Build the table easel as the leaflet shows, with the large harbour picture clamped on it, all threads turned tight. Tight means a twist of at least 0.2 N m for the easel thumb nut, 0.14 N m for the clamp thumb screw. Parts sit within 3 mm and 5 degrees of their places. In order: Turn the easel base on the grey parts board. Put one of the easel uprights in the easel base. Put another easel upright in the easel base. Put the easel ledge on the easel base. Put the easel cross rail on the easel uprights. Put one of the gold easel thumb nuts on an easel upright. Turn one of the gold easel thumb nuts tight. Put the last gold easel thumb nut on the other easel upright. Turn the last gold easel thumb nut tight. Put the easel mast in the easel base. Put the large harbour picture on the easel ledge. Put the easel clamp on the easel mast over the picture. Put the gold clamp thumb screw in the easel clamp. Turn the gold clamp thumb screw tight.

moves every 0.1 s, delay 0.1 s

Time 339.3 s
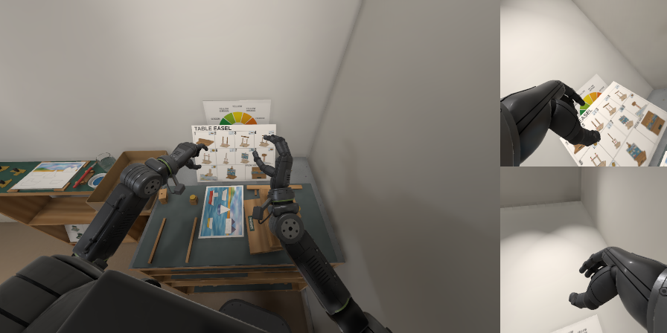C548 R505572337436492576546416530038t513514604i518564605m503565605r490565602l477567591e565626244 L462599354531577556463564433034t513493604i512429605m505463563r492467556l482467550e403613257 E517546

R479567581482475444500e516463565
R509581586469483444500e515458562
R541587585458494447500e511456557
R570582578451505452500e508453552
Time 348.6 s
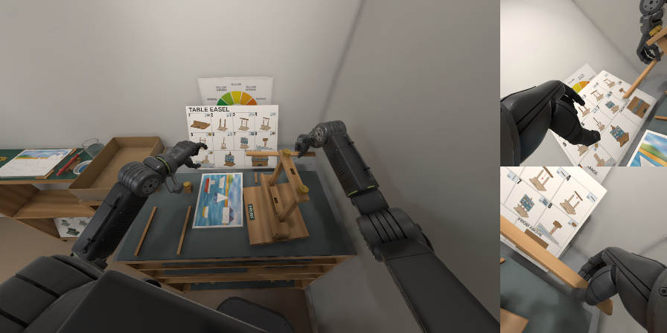C548 R553618379487599502497497600019t513522604i517554605m504553605r489553602l477550592e575589283 L462598353532577556463564433034t513493604i512429605m505463563r492467556l482467550e403612257 E517546

R501471499e499470501 L501471499e501471501
R501470499e499469501 L501470498e500471501
R501471499e499470501 L501471498e500471501
R501470498e500470501 L501470498e500471502
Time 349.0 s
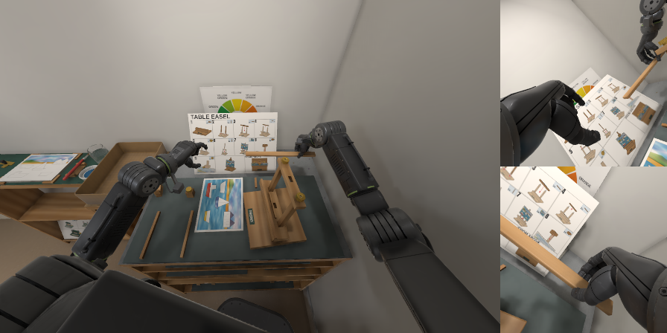C548 R553618379487599502497497600019t513522604i517554605m504553605r489553602l477550592e574588283 L462598353532577556463564433034t513493604i512429605m505463563r492467556l482467550e403611257 E517546

R501471498e499471501 L500471499e500472501
R501470498e499471501 L500470499e501472501
R500470498e499470501 L500471499e501471501
R500469498e499469501 L501469498e500471501
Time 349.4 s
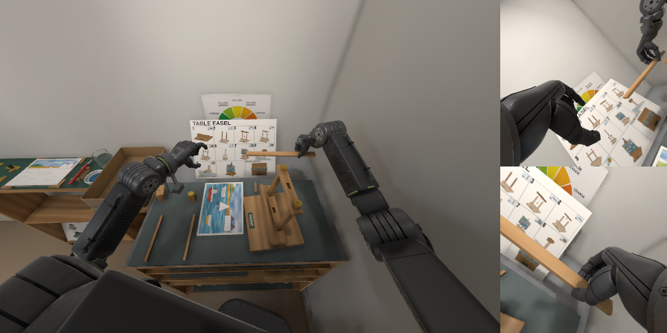C548 R553618379487599502497497600019t513522604i517554605m504553605r489553602l477550592e575588282 L462598353532577556463564433034t513493604i512429605m505463563r492467556l482467550e403611257 E517546

R500470498e499469501 L501470498e500471501
R501470498e499469501 L501469498e500471502
R501470498e499469501 L501470499e500471502
R501470499e499469501 L501470499e500471502
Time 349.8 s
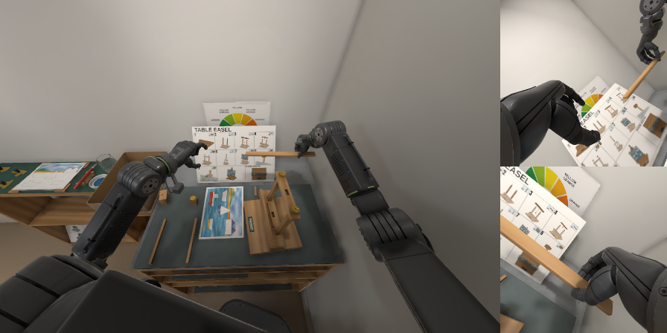C548 R553618379487599502497497600019t513522604i517554605m504553605r489553602l477550592e575588282 L462598353532577556463564433034t513493604i512429605m505463563r492467556l482467550e403611257 E517546

R501470499e499470501 L501471499e500471501
R501473499e499471501 L500474498e501472499
R501478498e498473500 L500478498e502474497
R501484498e498480500 L500484498e502481498
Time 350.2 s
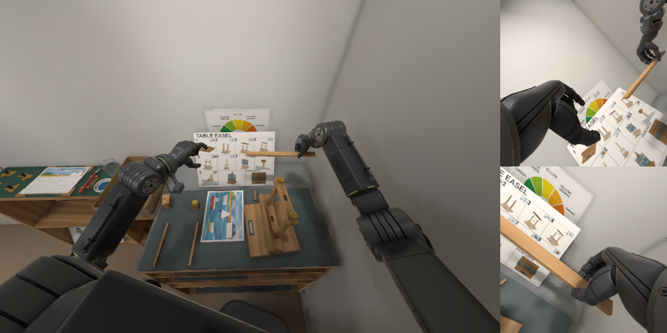C548 R553618379487599502497497600019t513522604i517554605m504553605r489553602l477550592e575588282 L462598353532577556463564433034t513493604i512429605m505463563r492467556l482467550e403611256 E517546

Re499488500 Le501488499
hold
hold
hold
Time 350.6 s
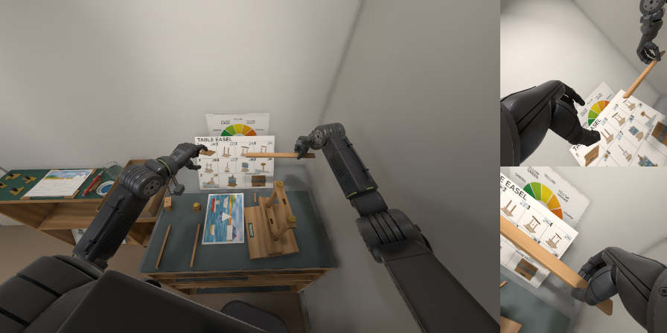C548 R553620379487599502497497600019t513522604i517554605m504553605r489553602l477550592e574590282 L461600353532577556463564433034t513493604i512429605m505463563r492467556l482467550e403613256 E517546

hold
L501498498 B499504500
B496511500
B494519500
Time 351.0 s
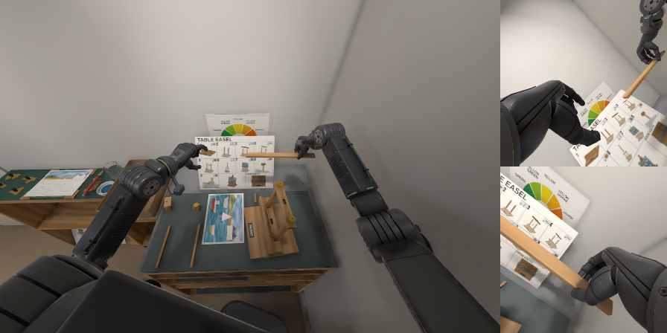C548 R553620379487599502497497600019t513522604i517554605m504553605r489553602l477550592e573590282 L461599353531577556463564433034t513493604i512429605m505463563r492467556l482467550e401613256 E517546

R496498498 B491527500
B489534500
B486542500
B484548500
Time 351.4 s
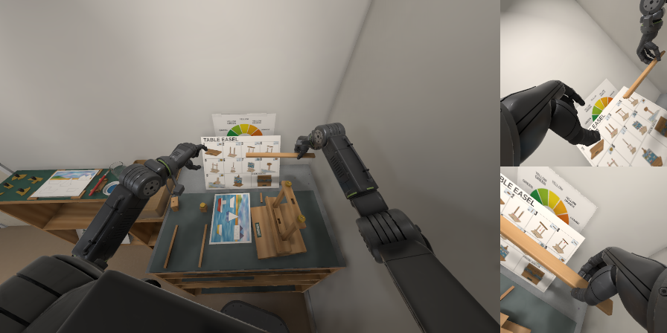C548 R553619379487599502497497600019t513522604i517554605m504553605r489553602l477550592e571590282 L461599353531577556463564433034t513493604i512429605m505463563r492467556l482467550e400613255 E517546

B482553499
B481557499
B480561499
B479564500
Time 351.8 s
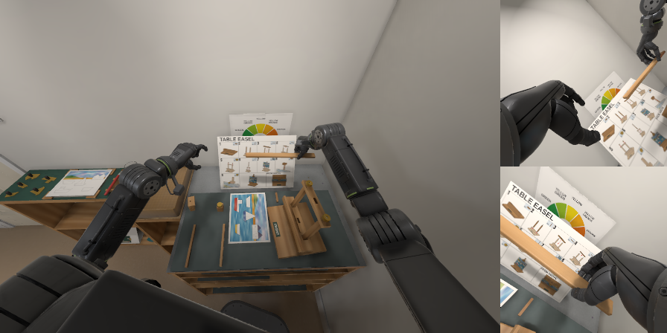C548 R553619379487599502497497600019t513522604i517554605m504553605r489553602l477550592e571590282 L461599353531577556463564433034t513493604i512429605m505463563r492467556l482467550e399613256 E517546

B479565500
B478566500
B478565499
B479564499
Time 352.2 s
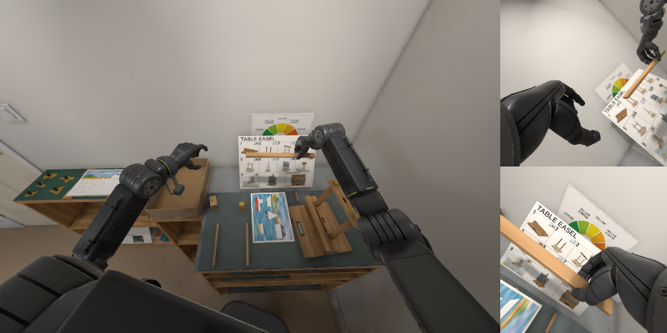C548 R553620379487599502497497600019t513522604i517554605m504553605r489553602l477550592e571590282 L462599353532577556463564433034t513493604i512429605m505463563r492467556l482467550e400613255 E517546

Rt499522492m500494497r501499500 B480561500
B481558500
B482553500
B484548500
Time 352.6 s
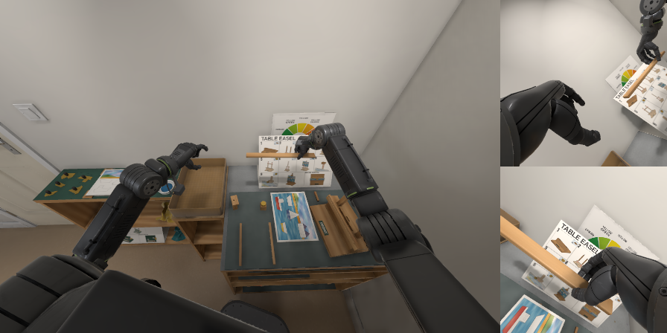C548 R553619379487599502497497600019t512522604i517554605m503554605r490554602l477550592e572590282 L462599353532577556463564433034t513493604i512429605m505463563r492467556l482467550e401613256 E517546

B486542500
B489535499
B491527499
B494520500
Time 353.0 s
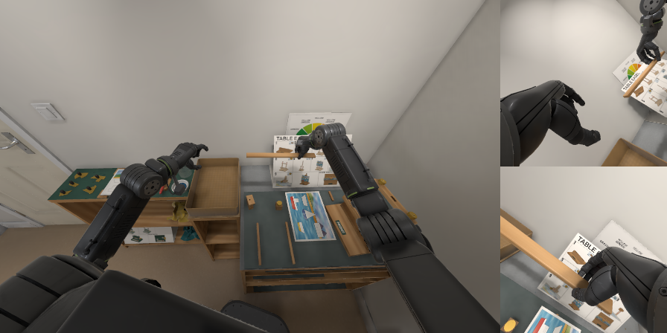C548 R554619379488599502497497600019t512522604i517554605m503554605r490554602l477550592e575590282 L462599353532577556463564433034t513493604i512429605m505463563r492467556l482467550e404613256 E517546

B496512500
hold
hold
hold
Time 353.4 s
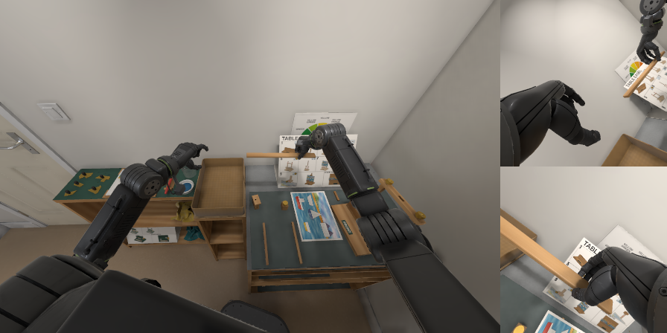C548 R554619379487599502497497600019t512522604i517554605m503554605r490554602l477550592e575590282 L462599353532577556463564433034t513493604i512429605m505463563r492467556l482467550e404613256 E517546

hold
hold
hold
hold
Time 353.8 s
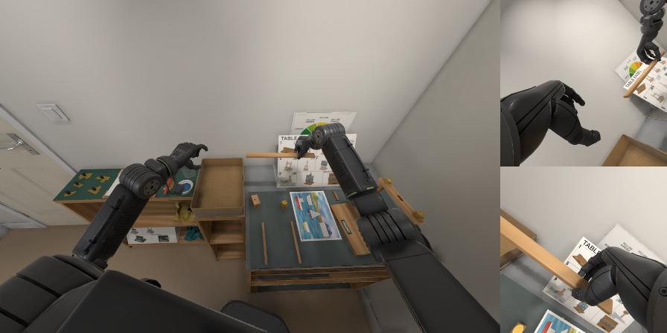C548 R553619379487599502497497600019t512522604i517554605m503554605r490554602l477550592e574590282 L461599353532577556463564433034t513493604i512429605m505463563r492467556l482467550e403613256 E517546

Rt501521493i500486495l499500500
hold
hold
hold
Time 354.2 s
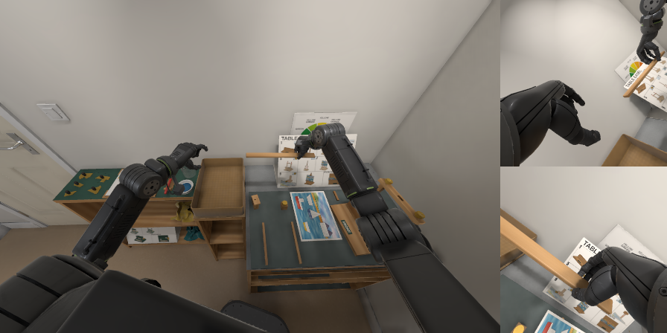C548 R553619379487599502497497600019t512522604i518553605m503554605r490554602l477550592e574590282 L462599353532577556463564433034t513493604i512429605m505463563r492467556l482467550e403613256 E517546

hold
E495500
E474499
E442498
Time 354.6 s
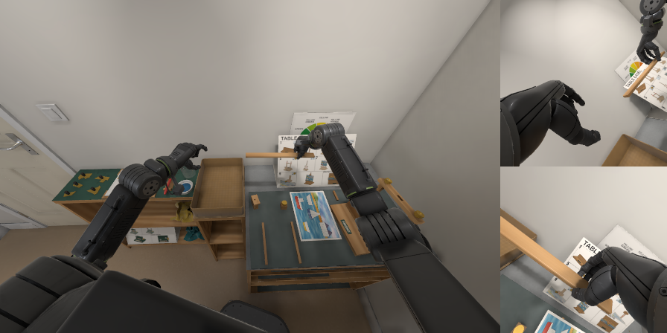C548 R550619380487599502495497600019t512522604i518553605m503554605r490554602l476550592e573590284 L459599352530577557464564432034t513493604i512429605m505463563r492467556l482467550e403613253 E515546

E408497
E387496
E385496
E403497
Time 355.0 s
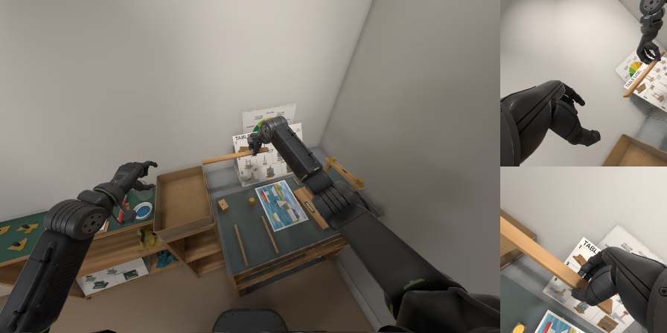C547 R486620387487599497456497590019t512522604i518553605m503554605r490554602l476550592e546590307 L414600325506577564494564424034t513493604i512429605m505463563r492467556l482467550e401613212 E492545

E437498
hold
hold
hold
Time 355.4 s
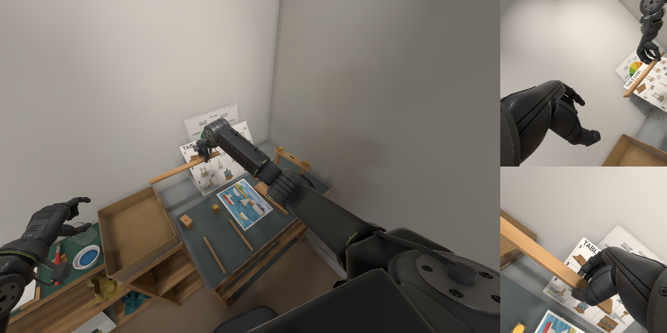C546 R453620380488599494438497578019t512522604i518553605m503554605r490554602l476550592e528590315 L395600304492577564511564424034t513493604i512429605m505463563r492467556l482467550e407613191 E480545

hold
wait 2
R515493503503500497500e512496506
R529487506507499492500e527490513
R546480511511499488500e540487517
